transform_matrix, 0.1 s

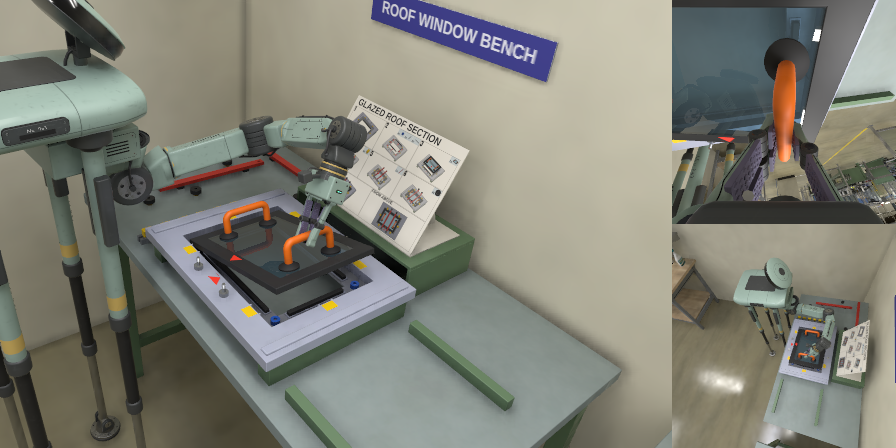R 425 -472 220, -51 -13 -85, -8 -98 19, 17. Base. Camera -333 -1270 953, 62 58 -53, 72 -69 8
matrix: 0.857 -0.077 -0.509 0.425 -0.163 -0.978 -0.128 -0.472 -0.488 0.193 -0.851 0.220; gripper: 0.017
base: 0.000 0.000 0.000

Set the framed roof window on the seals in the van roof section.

matrix: 0.858 -0.076 -0.508 0.425 -0.166 -0.977 -0.134 -0.471 -0.486 0.199 -0.851 0.222; gripper: 0.000
base: 0.000 0.000 0.001
